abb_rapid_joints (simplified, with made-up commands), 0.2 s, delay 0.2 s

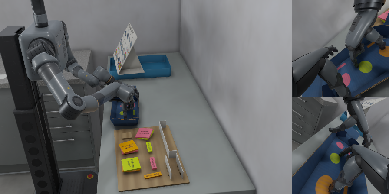R joints 28 47 -59 110 67 -48 -29, 443 -43 15, -1 3 -100, 14 99 3, 66, tips 17 -12 122, 28 97 126, 6 44 75, -13 40 67. L joints 0 29 -55 118 -22 -70 62, 435 57 52, 14 0 -99, -99 5 -14, 96, tips 17 37 106, 32 -130 106, 6 -132 108, -20 -130 104. Torso joints 769. Base. Camera 453 -1511 909, 6 88 -47, 100 -9 -3
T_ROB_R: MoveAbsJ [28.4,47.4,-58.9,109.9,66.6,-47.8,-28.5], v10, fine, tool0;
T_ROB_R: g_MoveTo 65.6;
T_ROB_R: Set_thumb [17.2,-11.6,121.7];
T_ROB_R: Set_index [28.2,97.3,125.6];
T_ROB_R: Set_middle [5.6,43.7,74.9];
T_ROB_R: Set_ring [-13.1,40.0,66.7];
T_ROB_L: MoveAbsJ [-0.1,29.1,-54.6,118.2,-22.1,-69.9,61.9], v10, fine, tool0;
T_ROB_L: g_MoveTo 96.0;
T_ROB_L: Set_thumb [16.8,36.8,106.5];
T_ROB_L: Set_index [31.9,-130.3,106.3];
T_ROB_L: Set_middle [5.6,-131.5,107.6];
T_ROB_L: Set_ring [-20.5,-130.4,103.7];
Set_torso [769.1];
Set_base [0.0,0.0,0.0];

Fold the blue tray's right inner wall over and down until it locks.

T_ROB_R: MoveAbsJ [28.2,46.5,-59.9,107.6,66.4,-47.3,-29.9], v50, fine, tool0;
T_ROB_R: g_MoveTo 50.9;
T_ROB_R: Set_thumb [16.1,-8.1,121.8];
T_ROB_R: Set_index [27.2,90.2,126.5];
T_ROB_R: Set_middle [5.6,43.8,75.0];
T_ROB_R: Set_ring [-13.1,40.0,66.8];
T_ROB_L: MoveAbsJ [4.8,27.4,-52.6,114.6,-13.6,-72.2,59.1], v100, fine, tool0;
T_ROB_L: Set_thumb [16.9,37.4,106.3];
T_ROB_L: Set_index [31.8,-130.2,106.4];
T_ROB_L: Set_middle [5.6,-131.4,107.7];
T_ROB_L: Set_ring [-20.9,-130.3,103.6];
Set_base [-0.1,0.0,0.0];
